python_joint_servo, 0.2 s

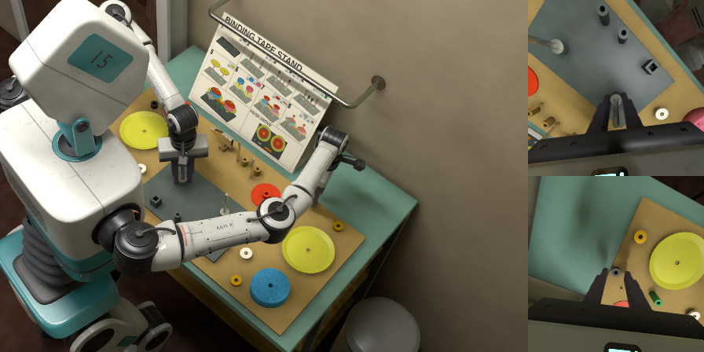R joints 81 22 -83 44 -98 86 87, 626 -243 48, 0 0 -100, -90 -43 0, 39. L joints 101 15 -114 110 -86 66 -26, 362 28 45, 0 0 -100, -89 46 0, 26. Torso joints 328. Base. Camera -263 -817 1574, 44 38 -82, 76 -64 11
right.servo_j([1.411, 0.383, -1.445, 0.776, -1.719, 1.509, 1.519])
right.gripper.move(0.039)
left.servo_j([1.764, 0.262, -1.994, 1.912, -1.509, 1.159, -0.456])
left.gripper.move(0.026)
torso.move(0.328)
base.move(0.000, 0.000, 0.000)

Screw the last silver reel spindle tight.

left.servo_j([1.758, 0.264, -1.988, 1.912, -1.514, 1.167, -0.628])
left.gripper.move(0.022)
